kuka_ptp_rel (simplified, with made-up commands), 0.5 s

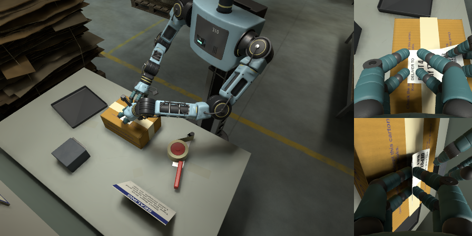R joints 8 31 -38 118 6 -58 31, 505 -98 143, 72 25 -65, 61 21 76, 0, tips 18 -6 130, 19 6 130, -19 5 130, -19 -7 130. L joints 43 7 -43 69 60 -63 50, 581 -62 166, 22 -67 -71, -95 -33 1, 10, tips 19 13 131, 19 -13 131, -19 -13 131, -19 13 131. Torso joints 757. Base. Camera 773 543 914, -41 -46 -79, -78 63 4

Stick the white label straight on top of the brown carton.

R: PTP_REL {A1 0.10, A2 -0.03, A3 0.01, A4 -0.17, A5 0.12, A6 0.06, A7 -0.05}
L: PTP_REL {A1 -0.28, A2 -2.57, A3 -0.20, A4 -6.10, A5 0.26, A6 3.26, A7 -3.85}
L: GRIP(10.6)
